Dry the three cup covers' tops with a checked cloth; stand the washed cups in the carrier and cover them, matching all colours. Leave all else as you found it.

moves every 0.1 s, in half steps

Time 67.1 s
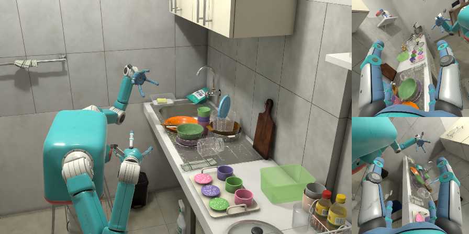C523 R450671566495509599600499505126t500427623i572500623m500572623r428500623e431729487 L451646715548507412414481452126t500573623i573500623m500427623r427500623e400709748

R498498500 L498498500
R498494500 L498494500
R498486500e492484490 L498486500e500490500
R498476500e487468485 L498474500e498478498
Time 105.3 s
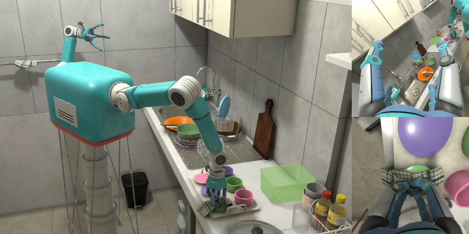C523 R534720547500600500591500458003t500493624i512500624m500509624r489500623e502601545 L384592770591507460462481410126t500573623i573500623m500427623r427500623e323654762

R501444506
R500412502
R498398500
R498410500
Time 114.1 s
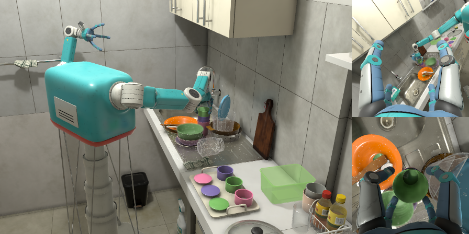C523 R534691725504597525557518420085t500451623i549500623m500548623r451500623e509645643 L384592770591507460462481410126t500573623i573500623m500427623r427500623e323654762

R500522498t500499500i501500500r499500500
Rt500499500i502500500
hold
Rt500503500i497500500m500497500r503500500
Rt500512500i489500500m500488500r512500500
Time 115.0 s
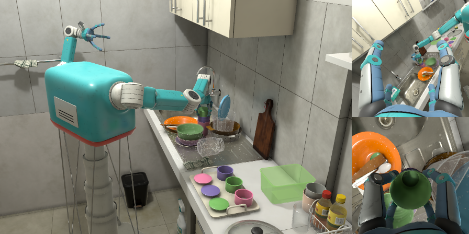C523 R534694725504597526557518420068t500460624i541500624m500541624r460500624e508647643 L384592770591507460462481410126t500573623i573500623m500427623r427500623e323654762

Rt500513497i481500495m500480495r519500495
Rt500516496i478500494m500476493r522500494
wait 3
R498496500
R498494500
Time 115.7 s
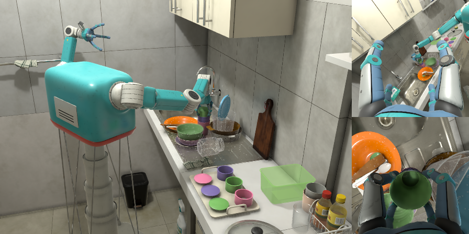C523 R534694725504597525557518420065t500461623i539500623m500540623r461500623e508647643 L384592770591507460462481410126t500573623i573500623m500427623r427500623e323654762

R498494500
hold
hold
R498468498 L518516504498502498500t500492500i492500500m500508500r508500500
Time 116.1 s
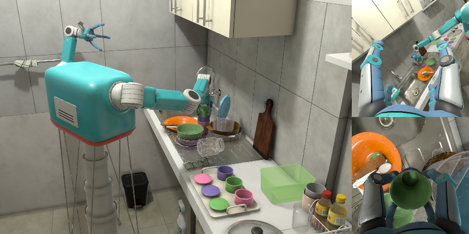C523 R534694725504597526557518420065t500461623i539500623m500540623r461500623e508647643 L384592770591507460462481410126t500573623i573500623m500427623r427500623e323654762

R498436498 L539538510t500492502i494500502m500506502r506500502
R498410500e514456501 L555556513497504495500t500485504i478500505m500522505r522500505
R496396497e515448499 L565568513495504495500t500498499i497500499m500503499r503500499
R488394487506494501500 L569574510495504495500t500501498i500500498m500499498r499500498
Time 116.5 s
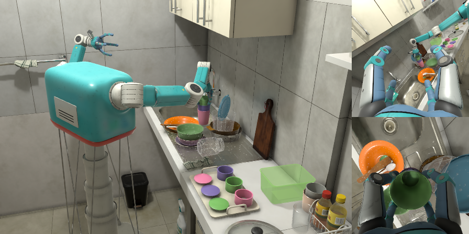C523 R534673724504596526558519421065t500461623i539500623m500540623r461500623e511638643 L398606773590503457458479412107t500561625i559500626m500441626r441500626e329663760

R478404479514488503500 L570574506497504495500i505500497m500495497r495500497
R468434467522484504500 L569574502497504495500t500499500i499500500m500501500r501500500
R459464459527480505500 L568574497497504495500t500485502i477500501m500524501r524500501
R456480456530476504500 L569576493497504495500t500499499i500500499m500500499r500500499
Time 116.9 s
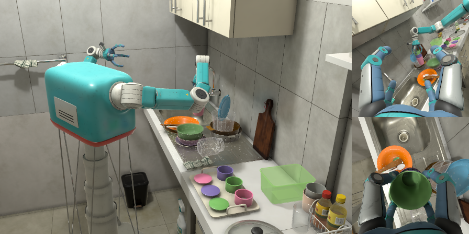C523 R527662719498591540566532431065t500461623i539500623m500540623r461500623e517641631 L411621774589498454455478413105t500560624i558500625m500442625r442500625e338674754

R455482458530476504500 L567576489497504495500
R455484458527476505500 L565576482496502497500t500507498
R455484458527476505500 L562574474496502497500
R455484458527476505500e502538437 L560574467497504495500
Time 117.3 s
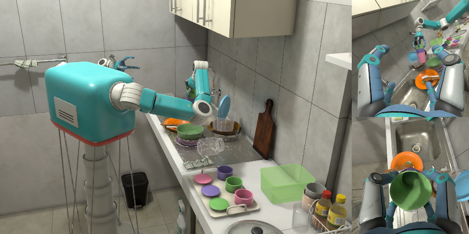C523 R516658709485579560576548456065t500461623i539500623m500540623r461500623e520651617 L428641769587494452451477416111t500563623i562500623m500438623r438500623e346683746

R455484458529476506500 L560574463497504495500
R455484458530476504500 L557572458496504497500
R455486458528476504500 L554572454496502497500
R457486459527476505500 L551570447497502495500e529532445
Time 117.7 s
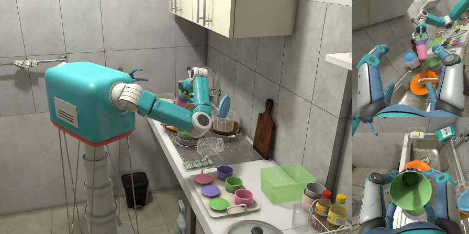C523 R506655701470563572580557482065t500461623i539500623m500540623r461500623e518660604 L441657760586490449448477418112t500563623i562500623m500438623r438500623e352690736

R459486461527478505500 L550568443497504495500e530528443
R465486469524482505500i479501495r521501494 L549564436497504495500
R472490476518486504500 L546562434496504497500
R484494487510492502500i479501494r521501494 L549556430496504497500
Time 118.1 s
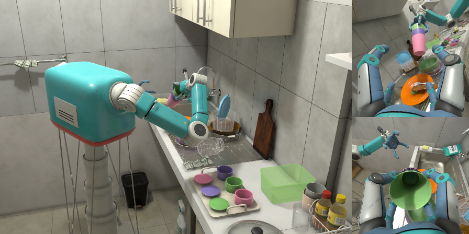C523 R499652695459550576579561502065t500461623i539500623m500540623r461500623e514667596 L452672746584485447445476420112t500563623i562500623m500438623r438500623e358696724

R495496495i479501494r521501494 L553548429497504495500
R498496500500498500500i479501494r521501494 L561538429
Ri479501494r521501494 L567526432498502498500
Ri479501495r521501495 L560510445e541498467
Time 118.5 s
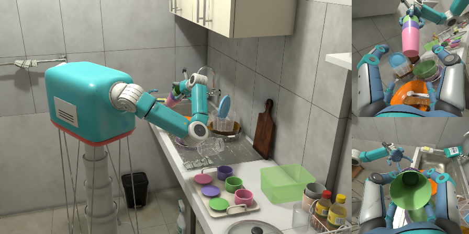C523 R499652695459550576579561503065t500461623i539500623m500540623r461500623e514667596 L466680730582482445443476422112t500563623i562500623m500438623r438500623e365698714

Ri479501495r521501495 L547498460
Ri479501494r521501494 L527494479
Ri479502494r521502494
Ri479502494r521502494
Ri479502494r521502494
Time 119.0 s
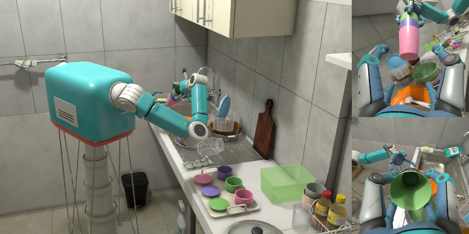C523 R499652695459550576579561503065t500461623i539500623m500540623r461500623e514667596 L471679727582482446443476422112t500563623i562500623m500438623r438500623e370697711

R500498498i479502494r521502494
Ri479502495r521502495
Ri479502495r521502495 L498496500
Ri479502494r521502494
Ri479502495r521502494 L498496500
Ri479502495r521502494
Ri479502494r521502494 L498496498
Ri479502494r521502494
Ri479502494r521502494 L508492491t500496501i496500501m500504501r504500501
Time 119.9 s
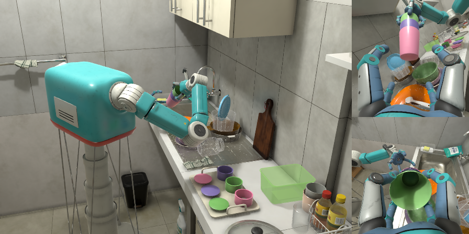C523 R499652694459550576579561503065t500461623i539500623m500540623r461500623e514667595 L471679727582482446443476422112t500563623i562500623m500438623r438500623e370697711

Ri479502494r521502494 L527484479498500500500t500489502i486500502m500514502r514500502
Ri479502494r521502494 L542474465t500496501i495500501m500505501r505500501
Ri479502494r521502494 L551470457t500490501i485500501m500515501r515500501
Ri480502495r521502494 L549468457t500501499i499500499m500501499r501500499
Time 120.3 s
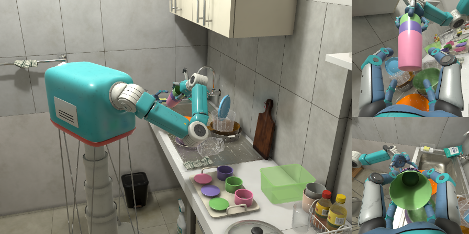C523 R499652694459550576579561503065t500461623i539500623m500540623r461500623e514667595 L481674719582481446443475422091t500553624i551500625m500449625r449500625e375696710

Ri480502495r521502494 L540472463t500501499i499500499m500501499r501500499
Ri479502494r521502494 L533474470t500501499m500498499r498500499e518492504
Ri479502494r521502494 L528478471i499500499m500501499r501500499e513492509
Ri479502495r521502494 L518482479t500490500i486500499m500514499r514500499
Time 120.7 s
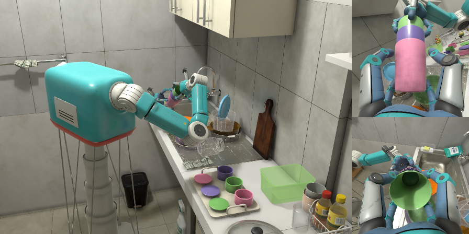C523 R499652695459550576579561503065t500461623i539500623m500540623r461500623e514667596 L488669712582482446443476422091t500554623i551500623m500450623r450500623e380694710

Ri480502495r521502494 L506490489t500498500i501500500m500499500r499500500
Ri480502495m499477493r521502494 Li503500500m500497500
Ri479502494m499477493r521502494 Lr493500500
Ri479503495m499477494r521502495 Lt500493500i489500500m500511500r511500500
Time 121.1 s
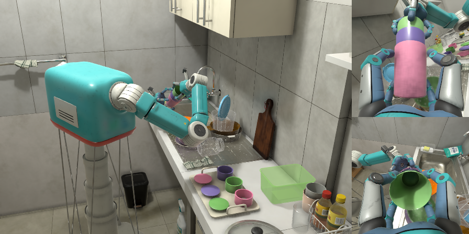C523 R499652694459550576579561503065t500461623i539500623m500540623r461500623e514667595 L488669712582482446443475422089t500552623i550500623m500450623r449500624e381693709

Ri480503495m499477494r521503494 Lt500487500i489500500m500511500r511500500
Ri480503495m499477494r521503494 Li489500500m500511500r511500500
Ri479503495m499477494r521503494 Lt500489499i501500499r501500499
Ri479503495m499477494r521503495 Lt500495499i491500498m500509498r509500498
Ri479503495m499477494r521503495 Lt500484496i473500493m500525493r526500493
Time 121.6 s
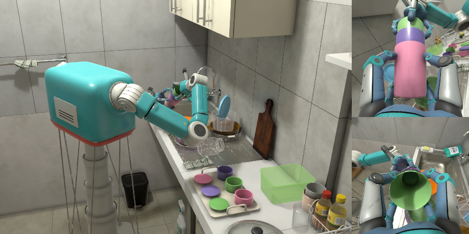C523 R499652695459550576579561503065t500461623i539500623m500540623r461500623e514667595 L488669712582481446443475422070t500542623i543500623m500459623r459500623e381693709

Ri479503494m499477493r521503494 Lt500473492i459500485m500539484r539500485
Ri479503495m499477494r521503494 Lt500470489i458500482m500541481r541500482
Ri479503495m499477494r521503494 Lt500471490
Ri479503495m499477494r521503494 Li458500482m500540482
Ri479503494m499477493r521503494
Ri479503494m499477493r521503494
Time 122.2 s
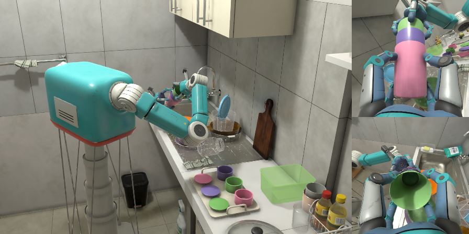C523 R499652695458550576579561503065t500462623i539500623m500540623r461500623e514667595 L488668712582481445442475422066t500541623i542500623m500461623r461500623e381693709

Ri479503494m499477493r521503494
R499492496503496495500t500522493i468503489m499466487r532503488 Lt500470489i456500480m501542480r541500481
R502486488509486487500t500529489i460503482m499458480r541503481
R505482485506490491500t500529488i459503481m499457479r542503480
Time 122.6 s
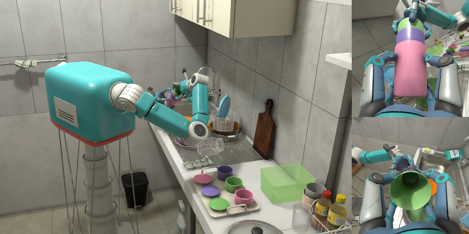C523 R499652693456550575581558509064t500463623i538500623m500539623r462500623e514667595 L488668711581480445442477422066t500541623i541500623m500462623r461500623e381693709

R507480485497506504500i459503481m499457478r541503480 Lm501542480r542500480
R505478485493516513500i459503481r541503480
R507478485491520516500i460503481m499457478r541503480
R509478485i460503481m499457478r541503480
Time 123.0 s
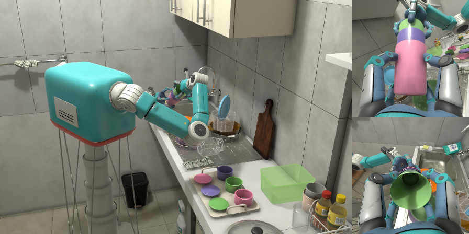C523 R500650692460551576576565497063t500464622i538500623m500539623r462500623e515666593 L489667710580479444441475424065t500540622i541500623m500462623r461500623e382693709

R509476485505498497500m500457479 L495512513
R509476485508490489500
R509476484506490491500
R509474484
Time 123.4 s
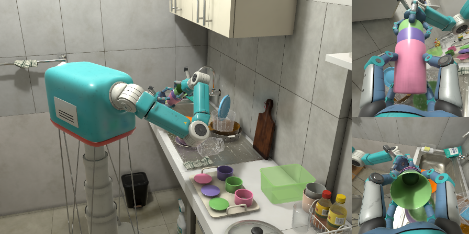C523 R501649691457550575579561504063t500464622i538500623m500539623r462500623e515665593 L489666709580479444440476423064t500540622i540500623m500462623r462500623e382693709

R509474484502502500500
R507476485500504500500
R507476485500504500500
hold
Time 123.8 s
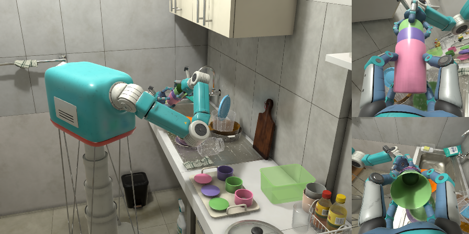C523 R501649690458550576579562502063t500464622i538500623m500539623r462500623e515665593 L489666709580478444440476424064t500540622i540500623m500462623r462500623e382693708

R509478487
hold
R508478489505496495500
R506480489511486486500
R506480489512482480500
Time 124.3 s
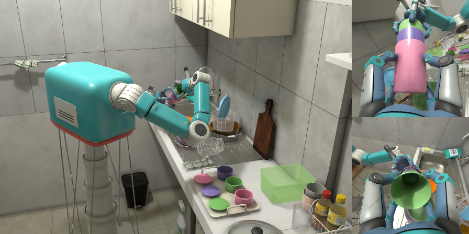C523 R501649690456550575581559508063t500464622i538500623m500539623r462500623e515665593 L489666709580478444440477423064t500540622i540500623m500462623r463500623e382693709

R506480489513480478500
R506480489509488487500
R504480489500504502500
R505478487494514509500
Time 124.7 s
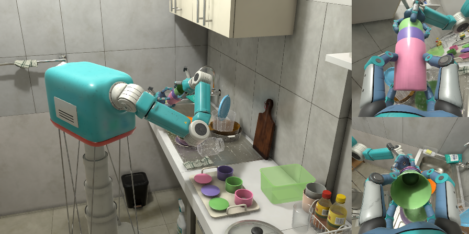C523 R502648690455550574583555513062t500464622i538500623m500539623r462500623e515665594 L489667711581478446442478422064t500540622i540500622m500463623r464500623e381693708

R500482488493516513500
R499490494493514513500
R499490494
hold
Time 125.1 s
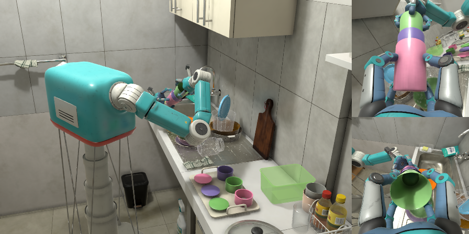C523 R503646688459551576579561502062t500464622i538500623m500539623r462500623e516663591 L488668712581480445442476422064t500540622i540500622m500463623r464500623e381693709

hold
hold
R506476481t500523492i465500485m500463485r536500485 Lt500475492i464500486m500535484r534500484
R518458463t500520494i469500489m500467488r531500488 Lt500479494i468500489m500531487r530500488
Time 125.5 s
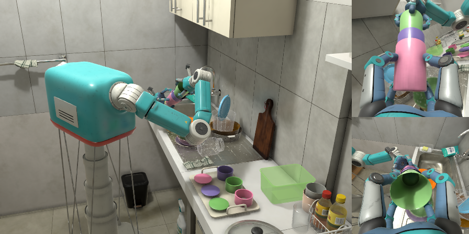C523 R504644687459551576579561502062t500464622i539500623m500539623r462500623e517662590 L488668712581480445442475422064t500540622i540500622m500463623r464500623e381693709

R526456444500500500500t500517495i472500491m500471490r528500490 Lt500481495i472500491m500528489r526500490
R532466431496500499500t500516496i474500492m500473492r525500492 Lt500483496i474500492m500525491r524500491
R538496422489504496500t500515496i476500493m500475493r524500493 Lt500484497i476500494m500523493r522500493
R539522416481506494500t500514497i478500494m500477494r522500494e489490434 Lt500485497i478500494m500522493r521500493
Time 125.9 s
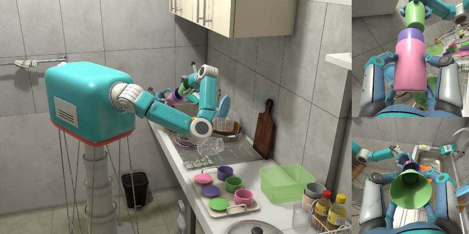C523 R510638675460553575580560500064t500463622i539500623m500539623r462500623e517657580 L488669712582481446443475422065t500540622i539500622m500462623r463500623e381693709

R538534412479506494500t500514497i479500494r521500494 Lt500486498i479500495m500521494r520500494
R538536412479506492500t500513496m500478494 Lr519500494
R538536412479506492500t500513497i480500495r520500495 Lt500487497i480500495m500520494
R538536414479506492500m500479495
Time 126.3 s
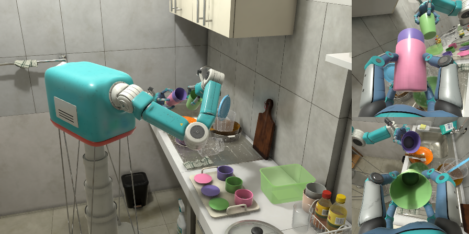C523 R520648653468567567583554485064t500462623i539500623m500540623r462500623e513655565 L488669712582482446443475422065t500541623i539500623m500462623r463500623e381693709

R540536414479508492500 Li481500496
R540536412479508492500i481499495r519499495 Lm499519495r518500495
R538536414479506492500i481499495r519499495e474496456 Lm499519495
R538538414479506492500e472494456
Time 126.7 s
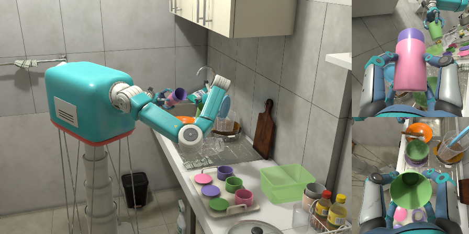C523 R529656633476579557585545473065t500462623i539500623m500540623r462500623e507653553 L488669712582482446443475422065t500541623i540500623m500462623r463500623e381693710

R540538414479508492500e470470445
R540536414479508492500e472462447
R538536414479506492500e475480462
R540536414479506492500e475478464
